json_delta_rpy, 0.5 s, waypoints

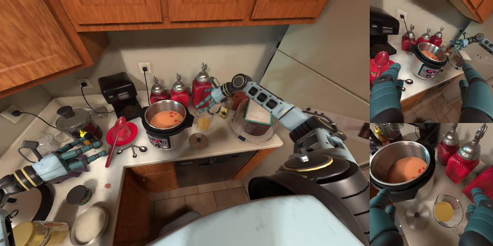R 576 -357 285, 54 46 -70, 64 -76 0, 112, tips 19 -80 122, 19 79 123, -19 79 123, -19 -79 123. L 460 172 349, 50 -81 -30, -70 -59 41, 112, tips 19 66 131, 19 -66 131, -19 -66 131, -19 66 131. Base. Head -25 49. Camera 124 -34 730, 59 -27 -76, -42 -91 0

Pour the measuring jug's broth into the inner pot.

{"right": {"position": {"x": 22.7, "y": -70.0, "z": -90.0}, "rotation": {"roll": -0.5, "pitch": 0.0, "yaw": -0.5}, "thumb": {"thumb_x": 0.0, "thumb_y": -0.8, "thumb_z": -0.9}, "index": {"index_x": 0.0, "index_y": 1.5, "index_z": -1.0}, "middle": {"middle_x": 0.0, "middle_y": 2.1, "middle_z": -2.3}, "ring": {"ring_x": 0.0, "ring_y": -1.5, "ring_z": -1.1}}, "left": {"position": {"x": 0.4, "y": 0.1, "z": -0.7}}, "base": {"forward": -0.1, "left": 0.0, "turn_left": 0.0}}
